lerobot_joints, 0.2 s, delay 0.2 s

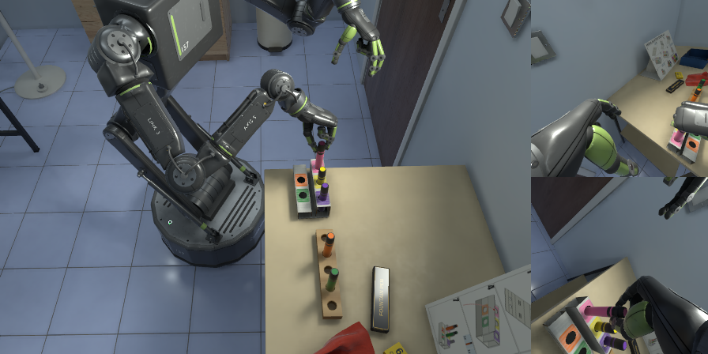R joints 48 22 -52 111 25 -89 7, 507 -63 149, 26 -30 -92, 72 69 -2, 6, tips 15 32 124, 15 62 125, 7 45 63, -10 42 56, -22 41 51. L joints 47 25 -18 114 47 -101 48, 507 127 276, -1 -43 -90, -100 2 0, 88, tips 15 5 124, 24 -98 125, 6 -98 125, -9 -40 66, -21 -39 60. Torso joints 424. Base. Camera 710 -725 967, -29 51 -81, 89 46 -3
{"right_j1.pos": 47.9, "right_j2.pos": 22.4, "right_j3.pos": -51.9, "right_j4.pos": 111.5, "right_j5.pos": 25.3, "right_j6.pos": -88.7, "right_j7.pos": 7.5, "right_grip.pos": 7, "right_thumb_x.pos": 15.0, "right_thumb_y.pos": 32.0, "right_thumb_z.pos": 124.1, "right_index_x.pos": 15.5, "right_index_y.pos": 61.6, "right_index_z.pos": 125.0, "right_middle_x.pos": 6.7, "right_middle_y.pos": 45.0, "right_middle_z.pos": 62.9, "right_ring_x.pos": -9.9, "right_ring_y.pos": 42.2, "right_ring_z.pos": 56.1, "right_little_x.pos": -21.7, "right_little_y.pos": 41.4, "right_little_z.pos": 50.9, "left_j1.pos": 46.9, "left_j2.pos": 24.9, "left_j3.pos": -18.2, "left_j4.pos": 114.4, "left_j5.pos": 46.5, "left_j6.pos": -100.7, "left_j7.pos": 48.0, "left_grip.pos": 92, "left_thumb_x.pos": 14.9, "left_thumb_y.pos": 4.5, "left_thumb_z.pos": 124.1, "left_index_x.pos": 23.9, "left_index_y.pos": -98.4, "left_index_z.pos": 125.1, "left_middle_x.pos": 6.4, "left_middle_y.pos": -98.4, "left_middle_z.pos": 125.5, "left_ring_x.pos": -9.5, "left_ring_y.pos": -39.8, "left_ring_z.pos": 66.2, "left_little_x.pos": -21.1, "left_little_y.pos": -38.6, "left_little_z.pos": 59.9, "t1.pos": 423.6, "forward.pos": 0.0, "left.pos": 0.0, "turn_left.pos": 0.0}

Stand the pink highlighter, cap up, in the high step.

{"right_j1.pos": 43.8, "right_j2.pos": 23.0, "right_j3.pos": -53.9, "right_j4.pos": 109.2, "right_j5.pos": 21.5, "right_j6.pos": -83.1, "right_j7.pos": 7.8, "right_grip.pos": 0, "right_thumb_x.pos": 16.8, "right_thumb_y.pos": 44.9, "right_thumb_z.pos": 120.1, "right_index_x.pos": 17.4, "right_index_y.pos": 49.8, "right_index_z.pos": 121.1, "right_middle_x.pos": 6.6, "right_middle_y.pos": 45.0, "right_middle_z.pos": 62.8, "right_ring_x.pos": -10.4, "right_ring_y.pos": 41.8, "right_ring_z.pos": 56.6, "right_little_x.pos": -21.0, "right_little_y.pos": 40.6, "right_little_z.pos": 51.6, "left_j1.pos": 46.9, "left_j2.pos": 24.9, "left_j3.pos": -18.2, "left_j4.pos": 114.4, "left_j5.pos": 46.5, "left_j6.pos": -100.7, "left_j7.pos": 48.0, "left_grip.pos": 92, "left_thumb_x.pos": 14.7, "left_thumb_y.pos": 4.5, "left_thumb_z.pos": 124.1, "left_index_x.pos": 24.4, "left_index_y.pos": -97.9, "left_index_z.pos": 125.1, "left_middle_x.pos": 6.4, "left_middle_y.pos": -98.5, "left_middle_z.pos": 125.5, "left_ring_x.pos": -9.5, "left_ring_y.pos": -39.8, "left_ring_z.pos": 66.3, "left_little_x.pos": -20.9, "left_little_y.pos": -38.6, "left_little_z.pos": 59.9, "t1.pos": 423.6, "forward.pos": 0.1, "left.pos": 0.0, "turn_left.pos": 0.0}
